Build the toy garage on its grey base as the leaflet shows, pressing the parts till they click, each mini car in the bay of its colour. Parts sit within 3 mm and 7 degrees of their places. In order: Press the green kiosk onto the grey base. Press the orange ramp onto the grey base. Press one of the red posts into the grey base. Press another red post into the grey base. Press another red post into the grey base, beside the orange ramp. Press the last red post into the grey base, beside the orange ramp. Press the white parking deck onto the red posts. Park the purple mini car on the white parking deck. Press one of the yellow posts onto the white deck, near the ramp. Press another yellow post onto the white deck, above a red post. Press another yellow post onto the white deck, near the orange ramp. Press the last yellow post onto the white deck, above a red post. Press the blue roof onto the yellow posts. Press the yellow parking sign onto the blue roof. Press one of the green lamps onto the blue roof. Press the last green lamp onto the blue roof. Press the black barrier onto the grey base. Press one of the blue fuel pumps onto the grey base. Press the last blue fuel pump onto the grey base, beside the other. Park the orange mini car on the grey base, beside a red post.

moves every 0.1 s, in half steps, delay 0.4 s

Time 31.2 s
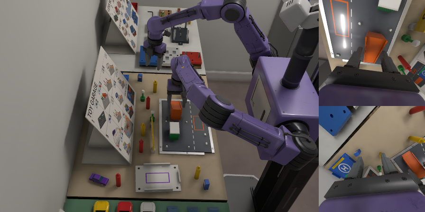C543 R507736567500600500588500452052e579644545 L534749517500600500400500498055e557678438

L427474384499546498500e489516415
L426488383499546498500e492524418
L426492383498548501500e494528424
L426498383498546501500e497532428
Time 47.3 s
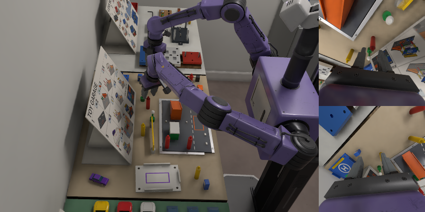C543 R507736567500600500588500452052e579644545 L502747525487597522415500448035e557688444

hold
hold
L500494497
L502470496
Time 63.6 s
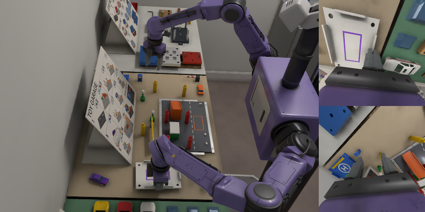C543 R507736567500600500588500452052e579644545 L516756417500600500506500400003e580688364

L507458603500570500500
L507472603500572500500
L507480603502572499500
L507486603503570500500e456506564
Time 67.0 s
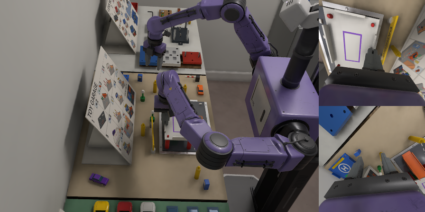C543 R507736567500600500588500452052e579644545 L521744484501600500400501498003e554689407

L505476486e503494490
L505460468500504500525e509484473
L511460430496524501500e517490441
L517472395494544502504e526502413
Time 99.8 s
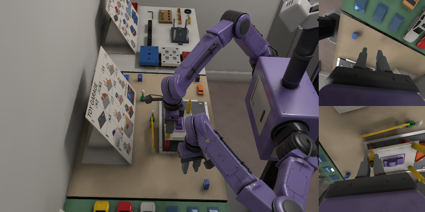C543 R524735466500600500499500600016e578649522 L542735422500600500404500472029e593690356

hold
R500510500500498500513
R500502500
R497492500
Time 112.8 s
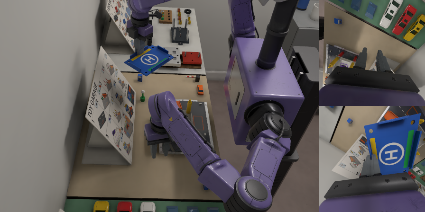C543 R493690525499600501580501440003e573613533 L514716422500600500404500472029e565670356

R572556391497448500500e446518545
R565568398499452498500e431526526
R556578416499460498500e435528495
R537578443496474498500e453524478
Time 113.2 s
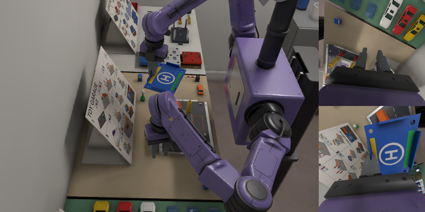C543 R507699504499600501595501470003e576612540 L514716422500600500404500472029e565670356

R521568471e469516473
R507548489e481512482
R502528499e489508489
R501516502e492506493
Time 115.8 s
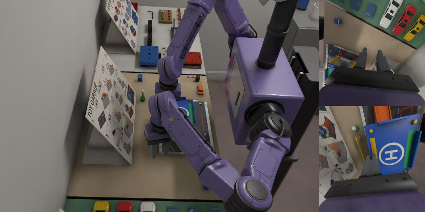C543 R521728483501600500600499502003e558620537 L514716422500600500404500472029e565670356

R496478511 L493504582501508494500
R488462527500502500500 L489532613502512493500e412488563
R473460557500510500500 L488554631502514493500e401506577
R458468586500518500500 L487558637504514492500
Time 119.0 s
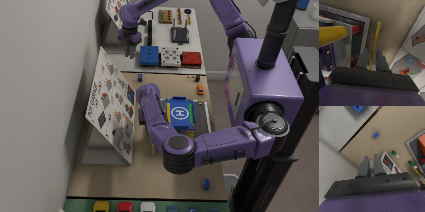C543 R479723567500600500587500451016e554632576 L509755478512599501401512492026e527685399

R506492488500496500500 L499474498
R515490473500490500512 L499442498
R529506449500476500500 L500402500e502448493
R541530430500462500514 L503376500e505432496
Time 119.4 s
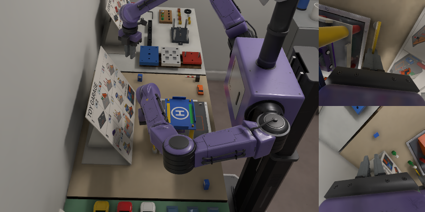C543 R479723567500600500587500451016e554632576 L510755478512599501401512492003e527685399

R549552416500452500500 L507362502e507424499
R548560412500450500500 L515360506498502501500e511418504
R548562415498450501500 L538376516499506508500e513422507
R544562423498452501500 L562400525498508517500e514428512
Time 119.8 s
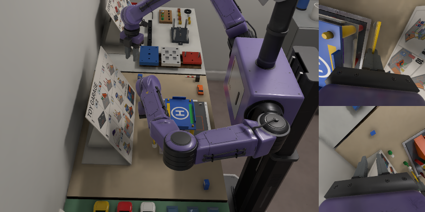C543 R484724558500600500593500464032e556630575 L509740478512599501401512492003e527676398

R536554442498468501500 L568444528498508517500
R523548462500484500500 L557484524498508514500
R511534481 L531510514
R502524493 L512516506
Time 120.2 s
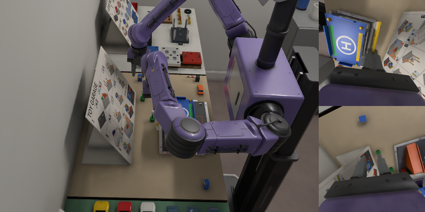C543 R491735544500600500600500492032e554630573 L514718480508600501400508494003e529665398

R499514498 L503514500
R500510500 L500510500
L500504500
hold
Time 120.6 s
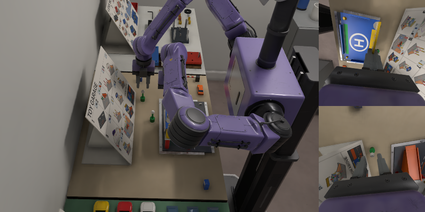C543 R495743537500600500600500503032e549632569 L523715484500600500400500499003e530658400

hold
R502524499 L502502499
R504550499 L503506498
R503570500 L503508498
R500570500 L502510499
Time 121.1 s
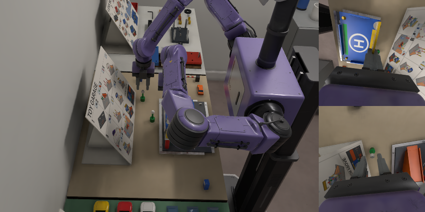C543 R495745537500600500600500503032e548632569 L523716484500600500400500499003e530659400

R500560500498500501500 L500516500
R502544499 L501524502
R500526500 L503528500501500502500e495522496
R500512500500500500468 L502526499
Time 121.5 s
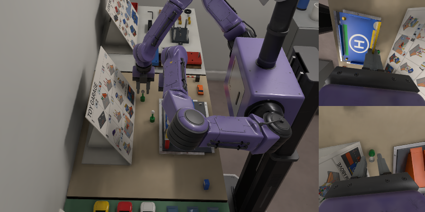C543 R496752537500600500600500503032e544636567 L523717484500600500400500499003e530659400

L502526499
R500500500 L500524500
hold
hold
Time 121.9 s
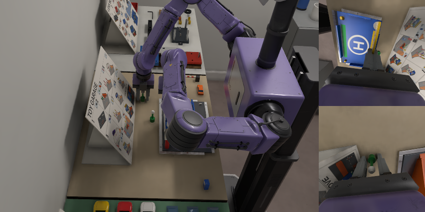C543 R496761537500600500600500503032e540640565 L523720484500600500400500498003e529661400

hold
hold
R496500501
R494500502
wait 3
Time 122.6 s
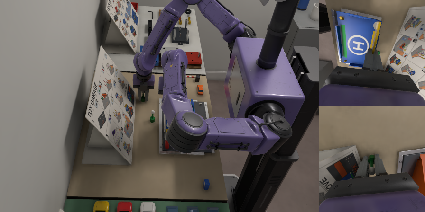C543 R496762537500600500600500503020e540641565 L523721484499600500400499498003e529662400

R503474498 L500512500500500500513
R511446491500498500500e531468514 L500502500
R532418475500486500500 L500500500
R558406457500472500500 L502486499
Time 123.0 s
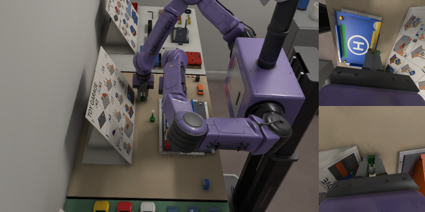C543 R496762537500600500600500503020e540641565 L524721484499600500400499498003e529662400

R581404442502464499500 L504470489
R591408434502460499500 L505452474500498500500
R595414433500458497500 L504450436500488500500e532476440
R597416432500456497500 L505462399500478500500e547488405
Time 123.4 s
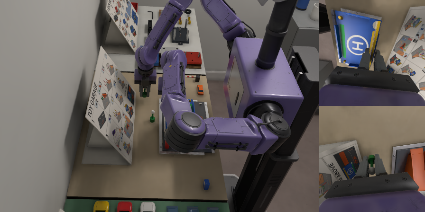C543 R499751535499600499600501508020e545636567 L523721484500600500400500498016e529662400

R599420428500456497500 L502482372500472500500e561504384
R602424426500454497500e546484520 L493500364499470498500e570516382
R603440424500454497500e516508533 L475516364499470498500e573530392
R601458428500454497500e484526535 L459526370499470498500e573540408
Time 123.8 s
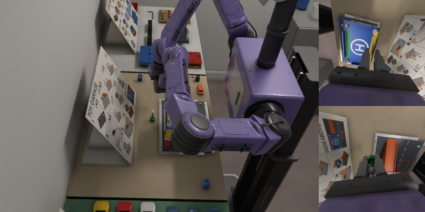C543 R518732521499600500593501537020e562622569 L524712473499600500400499492016e535657390

R581484442499462498500e471520512 L439530380499470498500e563542428
R558504457499474498500e474508492 L424534387497470500500e549538449
R532516475499486498500 L412536396497472500500e529532469
R514518489 L407536407497472500500e515526483
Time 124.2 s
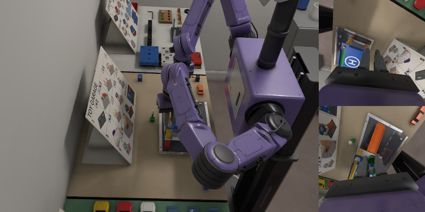C543 R538719507499600501578500562020e567621573 L521714448499600501404500473016e549662369

R503514498 L419530429497478500500e504522492
R500510503 L438522450498484501500e497514500
R500506503 L463512473498490501500
L485506487
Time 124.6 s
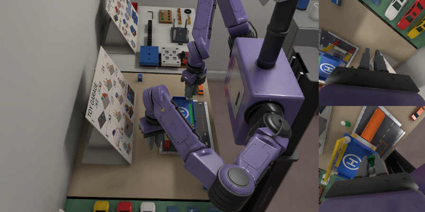C543 R545721501499600500570500572020e563623571 L505720428500600501411501455016e556669361

hold
hold
hold
hold
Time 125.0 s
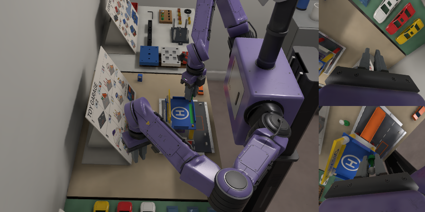C543 R545722501500600500570500572020e563623571 L497723422500600500414500448016e555671361

hold
R502500499
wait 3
R503502500
R504504502500500497500
R504508502
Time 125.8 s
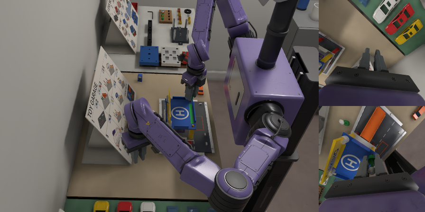C543 R545722501500600500570500572020e563623571 L497723421500600500414500448016e555671361

R503510500
R500516500
R500522500
R500524500
R502522499
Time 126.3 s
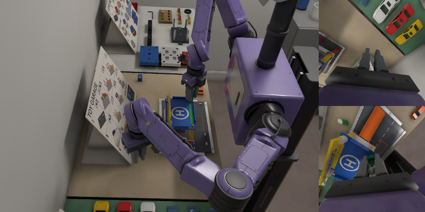C543 R546723502501600500570499572020e562623570 L497723421500600500414500448016e555671361

R502516499
hold
hold
hold
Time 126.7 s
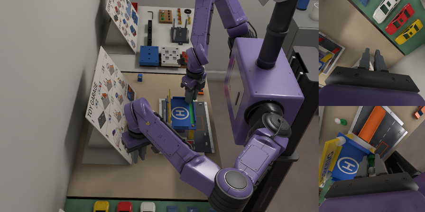C543 R546727501501600500570500572020e560623568 L497723422500600500414500448016e555670361

R500506500
R500496500
R500490500
R500486500
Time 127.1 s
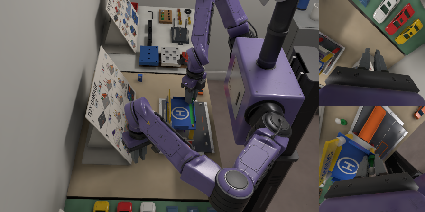C543 R546727501500600500570500572020e560623568 L497723422500600500414500448016e555671361

R502488499
hold
R500502500
R500508500498500501500
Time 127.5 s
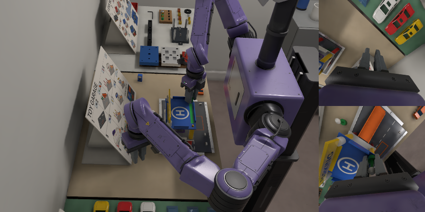C543 R546726502501600500570499572020e561623569 L497723421500600500415500448016e555671361

R500512500
R502514499
R500514500
R500514500
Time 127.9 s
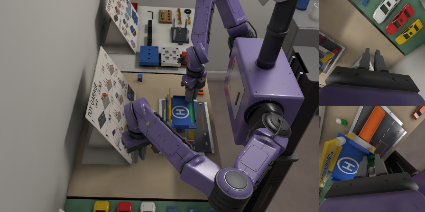C543 R546726501501600500570499572020e561623569 L497723421500600500415500448016e555671361

hold
hold
R500506500502500499514 L501490517502504499500
R500498500 L502480539503512500509
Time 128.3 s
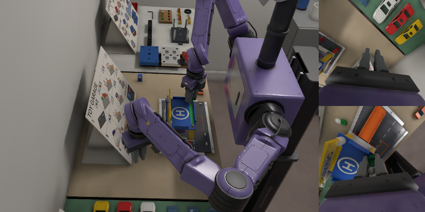C543 R546727502500600500570500572020e560623568 L497723422500600500414500448016e555670361

R500496500 L508488575507532499500
R501490502 L513504604510550500511e454504536
R500470503 L518522628513560497500e440518550
R495446506500502500500 L519530635513560497507
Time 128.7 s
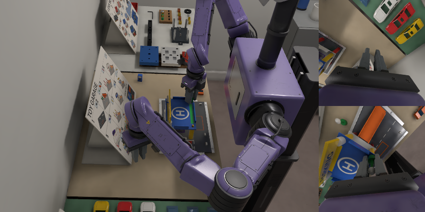C543 R546727501500600500570499572033e560623568 L497722423500600500414500450016e555670362

R470428521498512501500e529512556 L519534638514560499500
R445428540500526500500e519530574 L521534638514560499500
R419458566499540498500e502550580 L523534640514562499500
R404496585500548497500e498548565 L520534639514562499500
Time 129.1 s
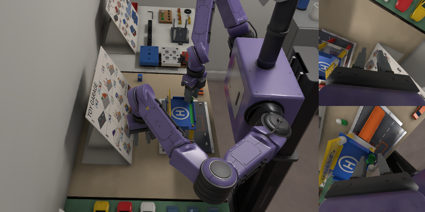C543 R546722502500600501570499571034e563622571 L500724446503600507401504484040e543671371

R404528598502552499500e502542554 L519532638517560499500
R414542605503554500500e510536548 L519534635517560499500
R431546613501556502500e517538550 L522534630516562501500
R443548618501556502500e525540552 L521534621514560499500
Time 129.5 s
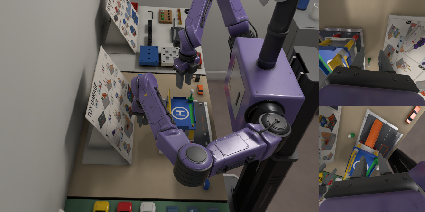C543 R533713512501600499584500554034e565630585 L504730472508599513403505524040e532677387

R458552624501554502500e533542553 L517536596510544500500
R470554627503552500500e539546553 L510536565507524499500
R484554626503550500500e547550554 L503528533
R494552619503548500500e549552550 L501522512
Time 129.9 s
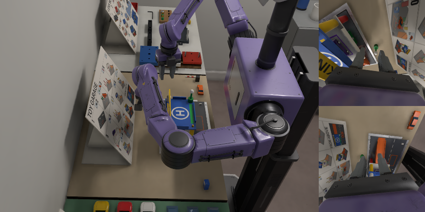C543 R519720530501600499597499526034e567635592 L507736494515597517418502556040e526683402

R499546600503540500500 L500514500501500502500
R502536577503530500500 L500510500
R502522544503516500500 L499506498
hold
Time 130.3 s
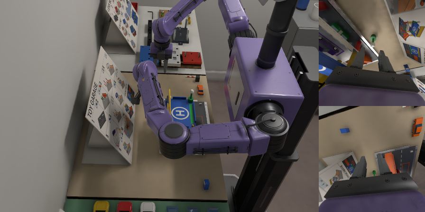C543 R514731556501600499599499489034e577647605 L509742505518597519427501569040e524690415

R501502504
hold
hold
L500524500
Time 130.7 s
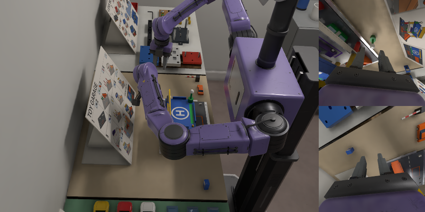C543 R514736566500600499597500476034e581651608 L509744505518597519427500569040e524690415

L500550500
L500570500e507542502
L500572500e510546500
L500560500
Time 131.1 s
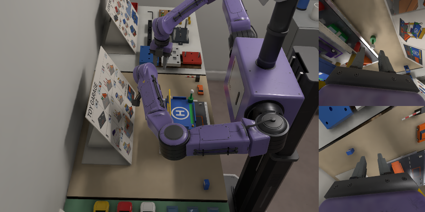C543 R514736567500600500597500476034e581651608 L509744505518597519427500569040e524690415

L500544500501500502500
L502526499
L502514499500500500460
hold
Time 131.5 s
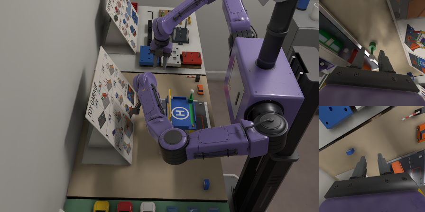C543 R514736567500600500597500476034e581651608 L509756505518597519427500569040e525697415

hold
hold
R502498499 L500496500
R510486490498496501500e511506504 L500474500
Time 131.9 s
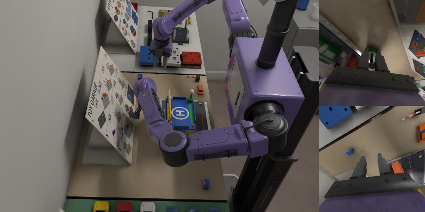C543 R514736567500600500597500476034e581651608 L509761505518597519427500569020e526700416

R520476480496490501500e522534518 L500448500
R533480467487472500500e531602539 L502416499
R541490458480454498500e530650545 L502396499
R550504451476440498500e530666532 L501380502500500500500e492436496
R559512446473434498500e528640513 L500370500e491428502
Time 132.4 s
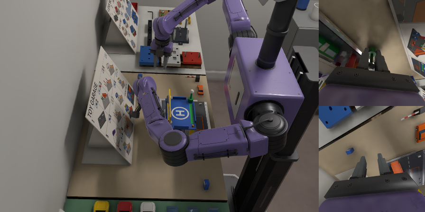C543 R516734565500600499598500478034e583653609 L509757505518597519427500569021e526697415

R567516446472432497500e527594502 L505366494e499424498
R569516451474432492500e520546500 L515368483e500426490
R567514463476432488500e510508500 L537384463e507432464
R565514472475432484500e500492500 L559406442e515444438
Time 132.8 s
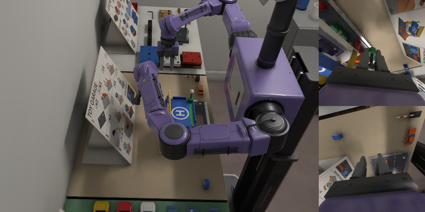C543 R523733557503599487600498508034e588675615 L509739505517597519427499569021e524689414

R563514484476432483500 L578438421e522460414
R561512493478432482500 L588468408499502498500e527482405
R561512506481432479500 L595496403
R558512519486432475500 L597514404
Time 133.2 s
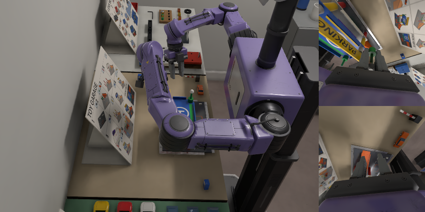C543 R537736549520594473583498556034e592687616 L515713499517597520427499569021e525673408

R555514528489432473500 L593528407498502497500
R551512539491432472500 L586536412e550522411
R549514556490438475500 L570540430e543528431
R550514570493446478500 L550540451
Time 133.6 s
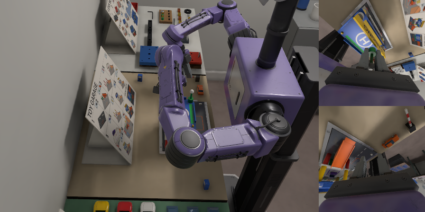C543 R549739549544586476550499586034e589682616 L532710482516597520428498569021e532671389

R546516581496464485500e559582507 L529532475
R539518586e590610501 L514520492
R531524585 L504514499
R526530576 L500512500
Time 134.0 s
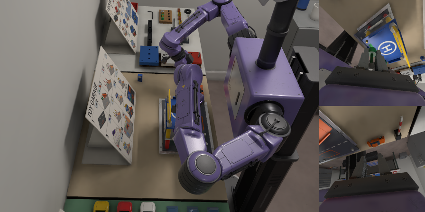C543 R559741559564576493512499599034e585678615 L545717468517597519428499569021e540675375

R520532558503500500500 L499510498
R510528533
R504520515e507498499
R501514504
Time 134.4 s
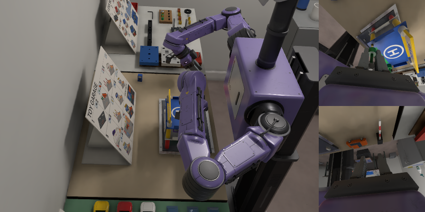C543 R564745572567574496504501600034e598693615 L547720467518597519428500570021e541677374

R500510500
hold
hold
hold
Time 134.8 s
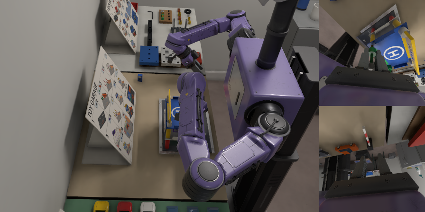C543 R566750578567574497504500600034e605695614 L547721467518597519428500570021e541677374

R498518501e497504500 L500504500
R496534501500498500500e490506500 L502508499
R496542501e486502501 L502510499
R497536500e488500501 L500512500
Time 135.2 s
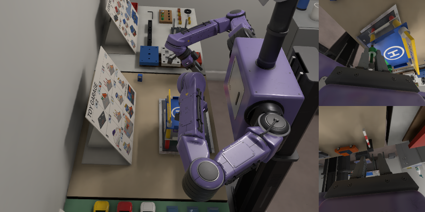C543 R566751578567574497504500600034e605695614 L547721467518597519428500570021e541677374

R500526500e494496502 L500516500
R500512500500500503466e496494501 L503522500
L502524499
L502524499
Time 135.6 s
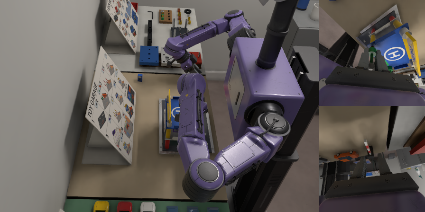C543 R566756578567574498503500600034e603696615 L547723467518597519428500570021e541678373

R499498498 L500518500
L500516500
hold
hold
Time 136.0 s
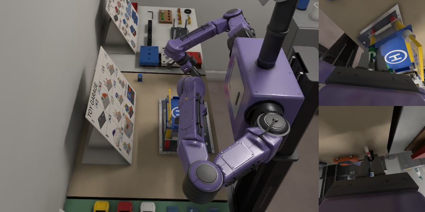C543 R566759579567575498503500600015e602695615 L547726467518597519428500570021e541680373

hold
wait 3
R497500500
hold
hold
